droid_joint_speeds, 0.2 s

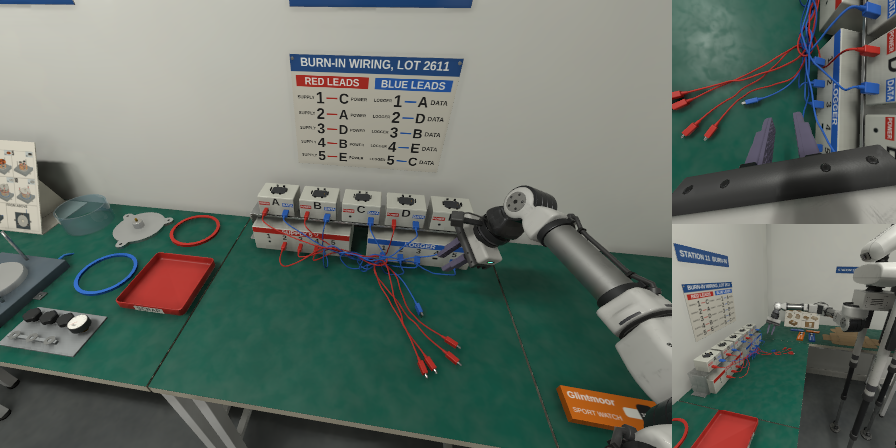R joints 72 90 -89 86 113 -74 -97, 784 -186 147, 19 44 -88, 92 22 31, 26. Torso joints 656. Base. Head 7 39. Camera 255 11 659, 77 10 -63, 13 -99 0

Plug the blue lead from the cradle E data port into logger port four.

[-0.44, 0.04, -0.08, -0.50, 0.14, -0.77, -1.25, 0.77, -0.008, 0.000, 0.000, 0.00, 0.00, 0.00]
